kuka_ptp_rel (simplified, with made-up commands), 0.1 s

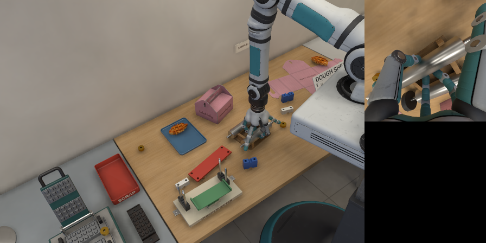R joints 0 63 118 2 -1 2, 424 -3 801, 0 0 -100, 100 -8 0, 37, tips 0 -27 145, 113 -37 128, 13 22 145, -14 22 145, -110 -36 132. Torso joints 866. Base. Camera -137 824 1846, 58 -44 -69, -69 -71 -13

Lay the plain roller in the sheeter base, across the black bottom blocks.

PTP_REL {A1 0.01, A2 -2.58, A3 1.66, A4 -0.75, A5 0.91, A6 0.75}
GRIP(21.9)
